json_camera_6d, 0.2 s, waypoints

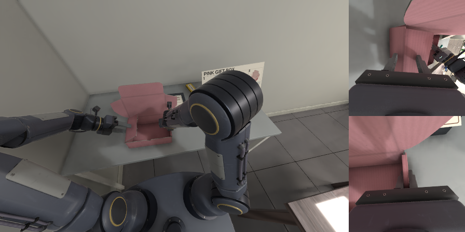R -32 48 715, -7 15 99, 99 -11 8, 9. L -261 68 626, 65 24 72, 72 -50 -48, 52. Base. Camera 623, 0 -62 -79
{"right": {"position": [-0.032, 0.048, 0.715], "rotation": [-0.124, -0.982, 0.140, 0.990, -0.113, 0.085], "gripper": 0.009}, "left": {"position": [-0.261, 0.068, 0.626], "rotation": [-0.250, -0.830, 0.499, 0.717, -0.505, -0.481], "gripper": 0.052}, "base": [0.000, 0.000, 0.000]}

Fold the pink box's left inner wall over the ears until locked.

{"right": {"position": [-0.035, 0.048, 0.713], "rotation": [-0.119, -0.983, 0.138, 0.991, -0.108, 0.085], "gripper": 0.005}, "left": {"position": [-0.253, 0.066, 0.631], "rotation": [-0.251, -0.854, 0.455, 0.818, -0.439, -0.372], "gripper": 0.052}, "base": [0.000, 0.000, 0.000]}
